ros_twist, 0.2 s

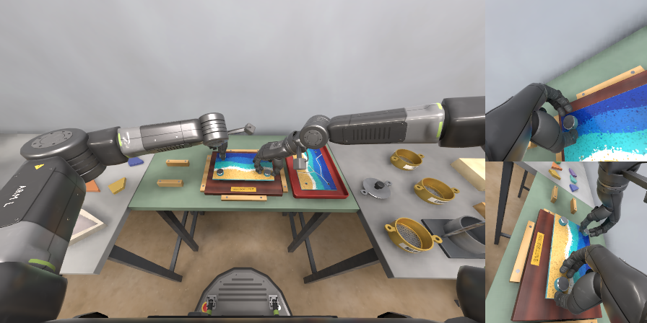R 448 -87 66, 0 -1 -100, 38 93 -1, 32, tips 15 23 124, 24 70 125, 6 70 125, -10 40 66, -21 39 59. L 536 79 67, 0 -1 -100, -98 -19 0, 31, tips 15 -24 124, 24 -70 126, 7 -70 125, -10 -41 66, -21 -39 60. Base. Head 0 46. Camera 93 0 521, 66 0 -75, 0 -100 0

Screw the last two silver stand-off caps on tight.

right_twist: {linear: {x: -0.002, y: -0.002, z: 0.003}, angular: {x: 0.04, y: 0.01, z: 1.30}}
right_gripper: {position: 0.032}
right_thumb: {thumb_x: 0.000, thumb_y: 0.000, thumb_z: 0.000}
right_index: {index_x: 0.000, index_y: 0.000, index_z: 0.000}
right_middle: {middle_x: 0.000, middle_y: 0.000, middle_z: 0.000}
right_ring: {ring_x: 0.000, ring_y: 0.000, ring_z: 0.000}
right_little: {little_x: 0.000, little_y: 0.000, little_z: 0.000}
left_twist: {linear: {x: -0.001, y: -0.003, z: 0.002}, angular: {x: 0.01, y: -0.01, z: 1.30}}
left_gripper: {position: 0.031}
left_thumb: {thumb_x: 0.000, thumb_y: 0.000, thumb_z: 0.000}
left_index: {index_x: 0.000, index_y: 0.000, index_z: 0.000}
left_middle: {middle_x: 0.000, middle_y: 0.000, middle_z: 0.000}
left_ring: {ring_x: 0.000, ring_y: 0.000, ring_z: 0.000}
left_little: {little_x: 0.000, little_y: 0.000, little_z: 0.000}
cmd_vel: {linear: {x: 0.000, y: 0.000}, angular: {z: 0.00}}
head: {pan: 0.00, tilt: 0.00}
